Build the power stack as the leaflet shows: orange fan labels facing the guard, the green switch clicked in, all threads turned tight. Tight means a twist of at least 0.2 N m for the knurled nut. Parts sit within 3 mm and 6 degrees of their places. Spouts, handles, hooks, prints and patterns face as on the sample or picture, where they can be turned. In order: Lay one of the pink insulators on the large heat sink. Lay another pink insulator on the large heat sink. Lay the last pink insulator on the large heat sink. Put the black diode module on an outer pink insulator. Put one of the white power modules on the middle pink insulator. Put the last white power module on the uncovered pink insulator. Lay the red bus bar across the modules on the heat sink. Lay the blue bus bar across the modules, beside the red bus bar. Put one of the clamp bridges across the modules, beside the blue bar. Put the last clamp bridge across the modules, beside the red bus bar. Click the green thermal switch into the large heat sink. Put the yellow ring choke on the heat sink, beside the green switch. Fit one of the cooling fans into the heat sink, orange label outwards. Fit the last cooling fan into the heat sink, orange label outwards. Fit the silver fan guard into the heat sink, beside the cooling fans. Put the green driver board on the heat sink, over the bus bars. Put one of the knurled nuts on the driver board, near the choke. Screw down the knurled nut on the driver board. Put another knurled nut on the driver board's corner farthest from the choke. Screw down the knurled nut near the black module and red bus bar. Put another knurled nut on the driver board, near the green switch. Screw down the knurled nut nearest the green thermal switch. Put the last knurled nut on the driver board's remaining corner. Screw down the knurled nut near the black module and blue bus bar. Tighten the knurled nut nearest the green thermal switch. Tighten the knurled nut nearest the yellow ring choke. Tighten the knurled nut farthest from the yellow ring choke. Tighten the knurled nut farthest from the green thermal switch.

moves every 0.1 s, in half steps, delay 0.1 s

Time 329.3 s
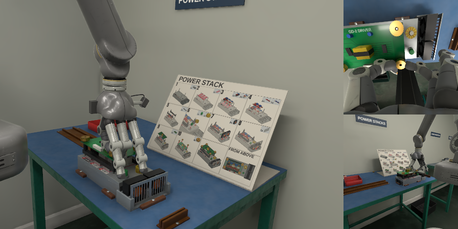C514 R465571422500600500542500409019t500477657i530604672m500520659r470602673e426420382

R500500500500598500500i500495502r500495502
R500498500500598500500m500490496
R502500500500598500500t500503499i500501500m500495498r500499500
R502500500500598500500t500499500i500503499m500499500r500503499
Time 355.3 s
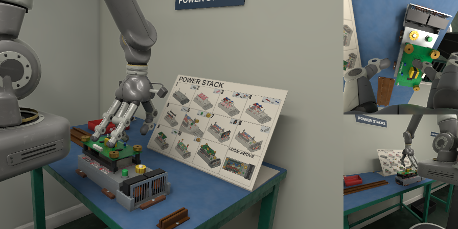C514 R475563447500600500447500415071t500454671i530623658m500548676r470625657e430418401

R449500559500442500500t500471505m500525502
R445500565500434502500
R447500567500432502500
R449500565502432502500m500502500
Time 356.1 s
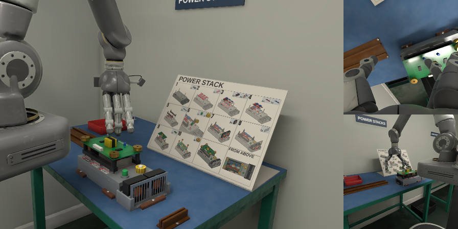C514 R453563475500600499546499411124t500426676i530623658m500573678r470625657e431421412

R473500562502432502500
R475500562502432502500m500501499
R481500560502432500500
R485500558502432500500e526516528
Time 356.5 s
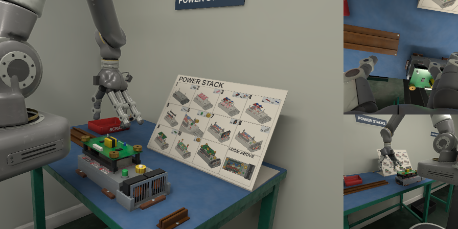C514 R448563489500600499585500448124t500425676i530623658m500572678r470625657e435424420

R489500556502432502500m500501500
R495500556502432502500
R497500556502432500500
R501500554502432500500
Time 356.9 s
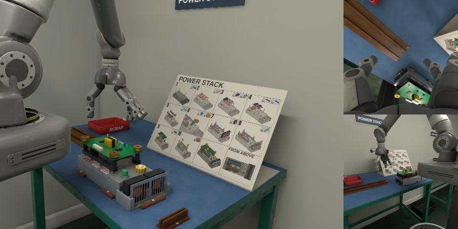C514 R446563502500600500600500499125t500425676i530623658m500573678r470625657e441429427

R505500554502432502500
R511500552502432502500
R515500552502430500500
R519500550502430500500
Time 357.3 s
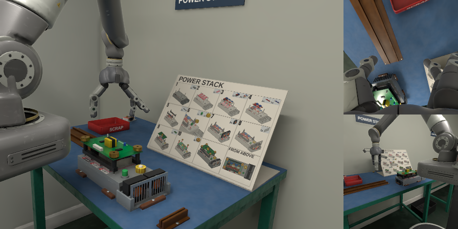C514 R448563514499600500586501551125t500425676i530623658m500573678r470625657e447435434

R523500550502432500500
R527500548502432500500e538534525
R531500547502432500500e540536523
R535500547502432500500e536538523
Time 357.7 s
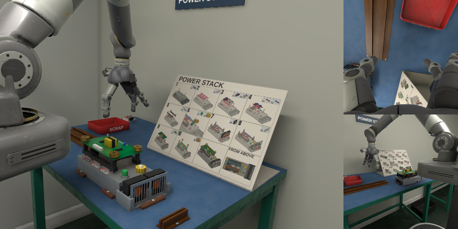C514 R454563525498600500548501588125t500425676i530623658m500573678r470625657e456443440

R539500547502430498500e532540523
R543500545502430498500
R547500543502432500500
R553500543502432500500
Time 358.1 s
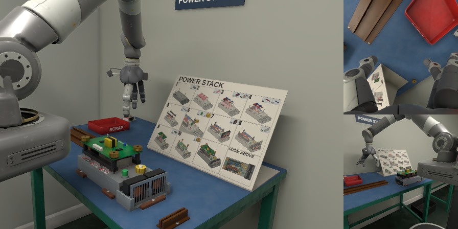C514 R463563535499600500495500600125t500425676i530623658m500573678r470625657e463452445

R557500543502432500500
R559500541502432500500
R563500541502430498500
R567500539502432498500
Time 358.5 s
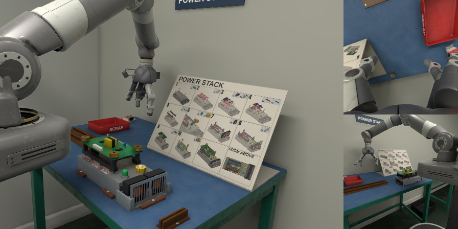C514 R477563545498600500444499583125t500425676i530623658m500573678r470625657e468463451

R569502537502434500500
R573504535502436500500
R571510531502442498500
R560528525502454498500
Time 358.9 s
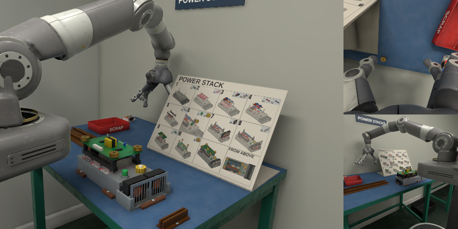C514 R493564552498600500412498547125t500425676i530623658m500573678r470625657e471477458

R544548517502470498500
R532564511500484498500
R524572506
R516568504
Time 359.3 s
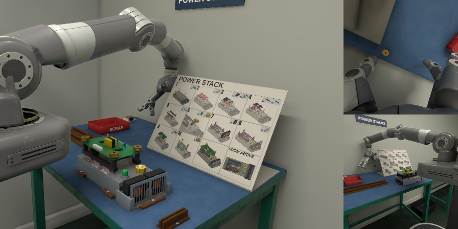C514 R501577555498600500406498533125t500425676i530623658m500573678r470625657e471491463

R512556502
R508536500
R504520500
hold
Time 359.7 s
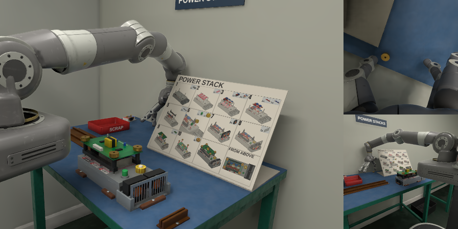C514 R503586555498600500406498533125t500425676i530623658m500573678r470625657e471497464

hold
hold
hold
hold
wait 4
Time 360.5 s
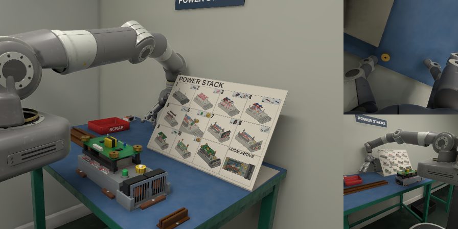C514 R503586555498600500406498533125t500425676i530623658m500573678r470625657e471497464

R500504500
R498508502502500500500
R498516502
R500520500
R500516500
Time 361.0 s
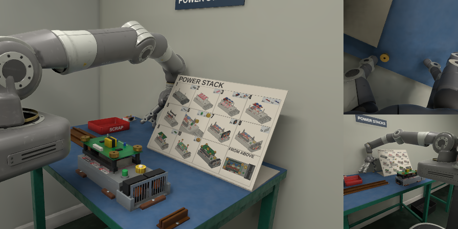C514 R503589556498600501406498533125t500425676i530623658m500573678r470625657e472498464

R500510500
hold
hold
Rt500504500m500495500
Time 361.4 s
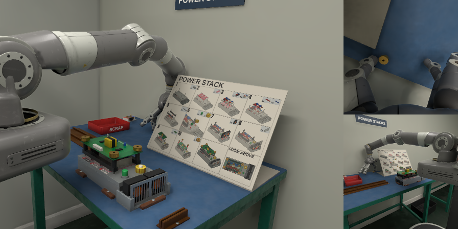C514 R503591556498600501406498533125t500425676i530623658m500573678r470625657e472499464

Rt500512500m500488500
Rm500488500
Rm500488500
Rt500493500m500488500
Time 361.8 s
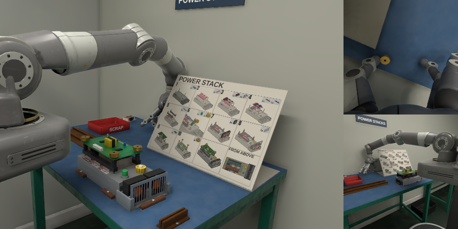C514 R503591556498600501406498533103t500435676i530623658m500561678r470625657e472499464

Rm500488500
Rm500488498
Rm500488492
Rm500488487
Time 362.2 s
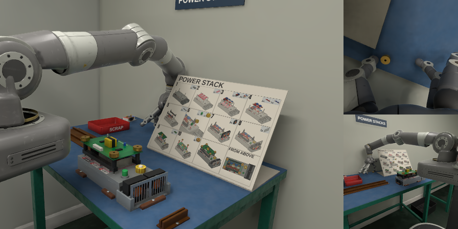C514 R503591556498600501406498533095t500427676i530623658m500545675r470625657e472499464

Rm500487485
Rm500489490
Rt500511500i500501499m500500501
Rt500516500i500499500m500499502r500498502
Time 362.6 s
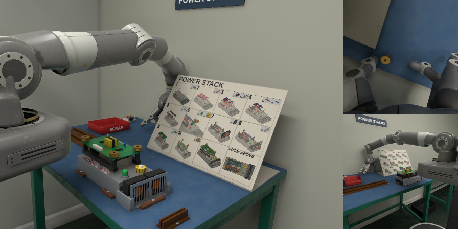C514 R503591556498600501406498533081t500428676i530623658m500532662r470625657e472499464

Ri500502498m500499498r500500499
Rt500516500m500498496
Rt500501500r500501499
Rt500500499m500498499r500503497
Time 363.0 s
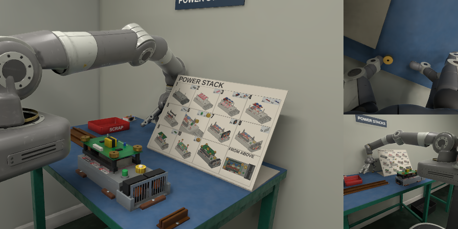C514 R503591556498600501406498533065t500444676i530622660m500532661r470621661e472499464

Rt500503500i500501499m500493498r500503498
Rt500509500i500497502m500488496r500499501
Rt500498500i500503497m500499500r500503497
Rt500492500m500501501
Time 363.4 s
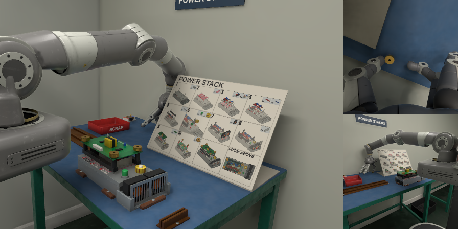C514 R503590556498600501406498533054t500447676i530618663m500524658r470622660e472499464

Rt500496500i500505496m500499500r500501499
Rt500503500i500499501m500492497r500497502
Rt500508500i500494505m500490496r500494505
Ri500491507m500493497r500492506
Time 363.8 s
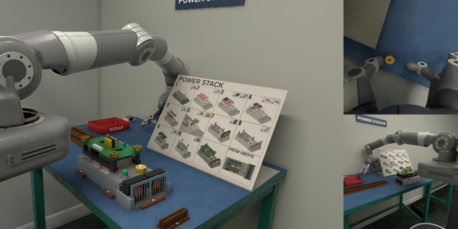C514 R503590556499600501406498533052t500444676i530619662m500520657r470616665e472499464

Ri500491507m500497499r500494504
Ri500493505m500498500r500495503
Rm500500501r500494504
Ri500497502m500501500r500493504
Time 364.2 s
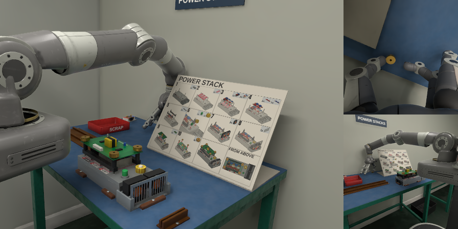C514 R503590556499600501406498533044t500449676i530609669m500516656r470609669e472499464

Ri500498501m500501500r500493504
Ri500498501
Ri500497501r500495502
Ri500496502r500496502
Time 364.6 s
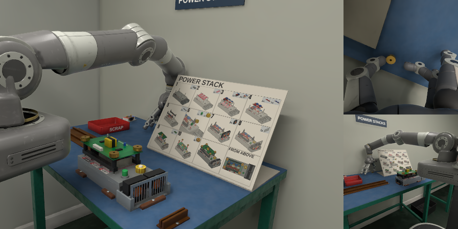C514 R503590556499600501406498533045t500448676i530606671m500517656r470600674e472499464

Ri500495503r500496502
Ri500494503r500495502
Rr500496501
Rr500497501
Ri500496501
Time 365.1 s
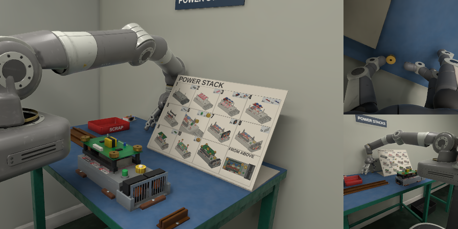C514 R503590556499600501406499533045t500448676i530597675m500517656r470595676e472499464

Ri500496502
hold
Ri500498501
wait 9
R498502500
hold
R496502502
R492502504
R490502504m500499500
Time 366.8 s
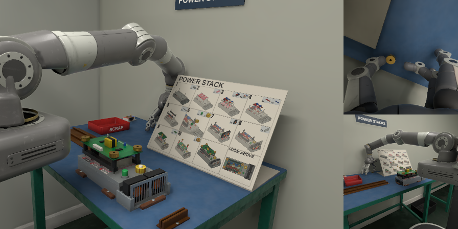C514 R502590556499600501406499533046t500448676i530594677m500517656r470595676e471499465

R490502504
R490502504e504506500
R490504504
R492504502
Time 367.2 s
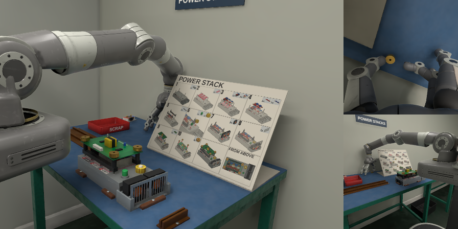C514 R500590557499600501406499533045t500448676i530594677m500516656r470595676e471499465

R488504504m500501500
R488504504m500499500
R488504504
R488504504m500499500
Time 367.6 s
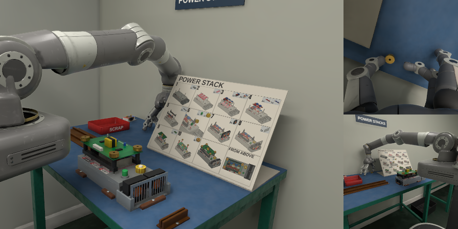C514 R499590557499600501406499533046t500447676i530594677m500516656r470595676e471498465

R488504504
R490504504
R490504502
R492504502
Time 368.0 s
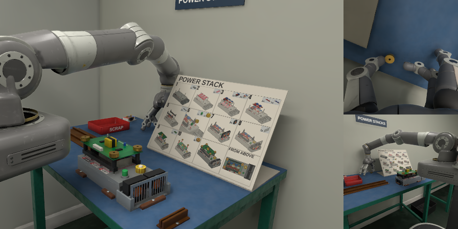C514 R497590558499600501406499533046t500446676i530594677m500516656r470595676e470498465

R494504502
Rm500501500
Rm500501500
R500504500m500500499
R504504498500500502500m500499500
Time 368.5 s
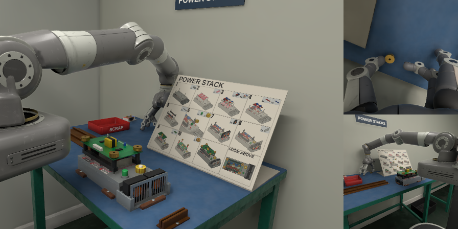C514 R496590558499600501406499533046t500447676i530594677m500516656r470595676e470498465

R510502496m500501500
R512500494500500500500
R514500494
R514498494500500500500
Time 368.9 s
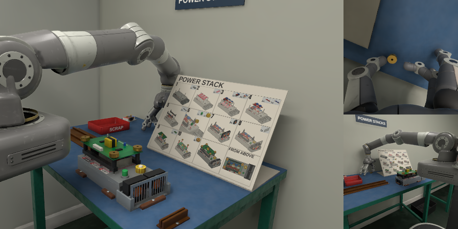C514 R499591557500600500406499533043t500450676i530594677m500517656r470595676e471498465

R514498496
R510498498
R506498498
hold
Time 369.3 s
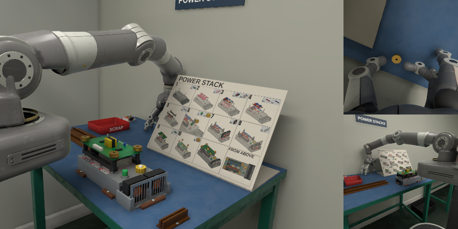C514 R501590556499600500406499533044t500450676i530594677m500517656r470595676e471499465

hold
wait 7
Rt500499500i500505498m500504504r500505498
R500500498500502498500i500517491m500518515r500515492
R502500498t500483501i500530481m500511504r500529481
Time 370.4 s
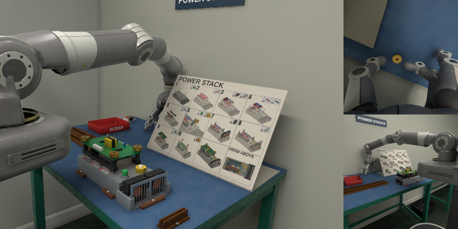C514 R501590556500600500406500534050t500449676i530600674m500522662r470600674e471498464

R502500498500502500500t500480500
R502500498500504500500
R502500498500504500500
R502498498500504500500t500500499m500500499
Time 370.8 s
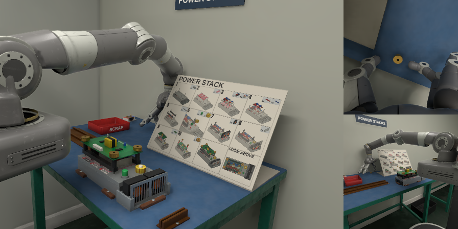C514 R502590556500600500407500536075t500430677i530622659m500528661r470624657e472498464

R502498498500504500500t500508499
R504498498500504500500t500513499
R504500498500504500500t500515500
R502500498500504500500t500513500
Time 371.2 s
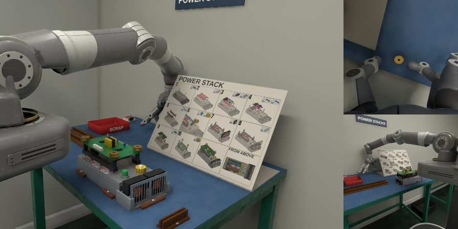C514 R502590555500600500408500539065t500440676i530622659m500528660r470624657e472498464

R502500498500504500500t500511500
R502498498500504500500t500506500
R502498498500504500500t500501500
Rt500497500
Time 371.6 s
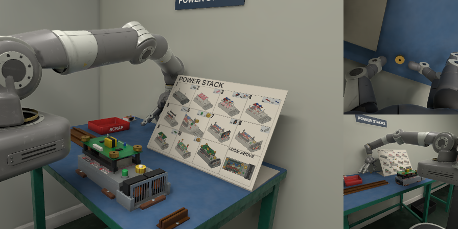C514 R503590555500600500409500542055t500450676i530622659m500528660r470624657e472497464

R500500498500502500500t500495500
Rt500494500
Rt500484500m500499499
Rt500489501i500500499m500495498r500497503
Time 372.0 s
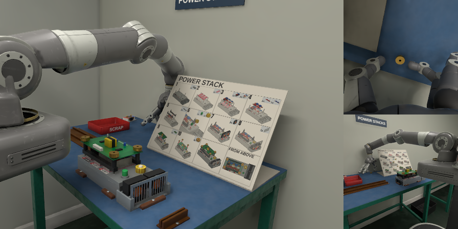C514 R503590555500600500410500543062t500443676i530622659m500528660r470624657e472497463

Rt500493500i500502498m500501500r500501500
Rt500502500
Rm500503501
Rt500504500
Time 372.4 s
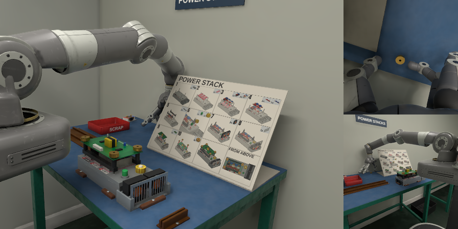C514 R503590555500600500410500543067t500437676i530621660m500528660r470624658e472497463

Rt500505499
Rt500505499
Rt500505500
Rt500504500
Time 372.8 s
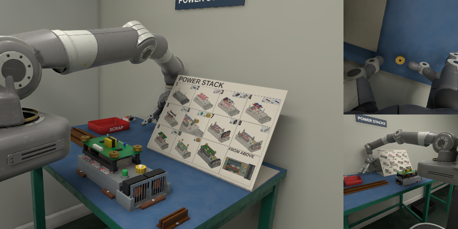C514 R503590555500600500410500543062t500443676i530621660m500528660r470624658e472497463

Rt500504500
Rt500506500i500505496m500504506
Rt500496500m500523517
Rt500491500i500503498m500531517
hold
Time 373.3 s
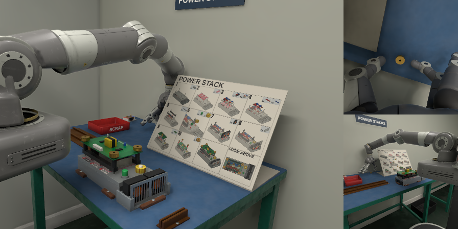C514 R503590555500600500410500543081t500443676i530625656m500548675r470624658e472497463

hold
hold
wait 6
Rt500508500m500495500
Rt500514500m500489500
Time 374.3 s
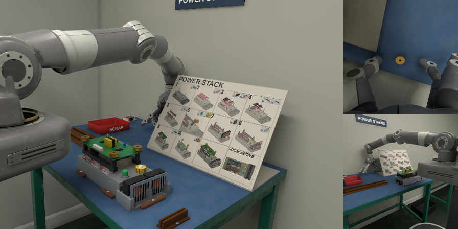C514 R503590555500600500410500543099t500438676i530624658m500560678r470624658e472497463

Rm500488500
Rt500508500m500488496
Rt500506497m500488490
Rt500509490m500487483
